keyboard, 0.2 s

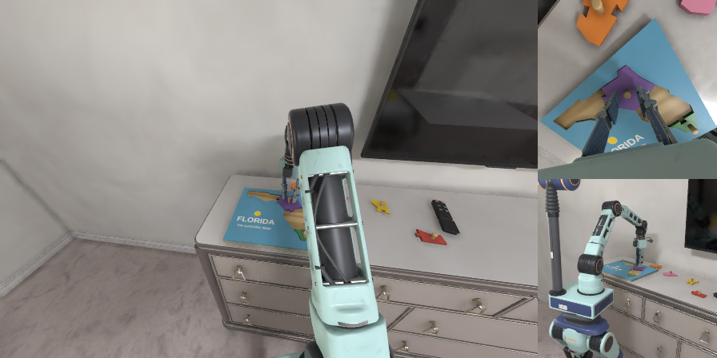R 92 513 605, 0 100 -1, 85 -1 -52, 35. Base. Camera 563, 0 57 82, 100 0 0

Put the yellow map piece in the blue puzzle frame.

-
